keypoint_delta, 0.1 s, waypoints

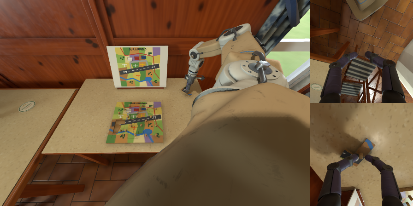R 248 579 580, 0 100 0, -23 0 -97, 18, tips 0 -17 146, 0 17 147. L -438 464 -200, 0 100 0, 37 0 -93, 18, tips 0 17 146, 0 -17 146. Base. Head -51 52. Camera 613, 0 79 61, 100 0 0

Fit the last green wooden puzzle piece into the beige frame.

R500505499499501497501501506t500501500i500499500 L500500499500500501500500501t500500500i500499500 B500500501 E505500
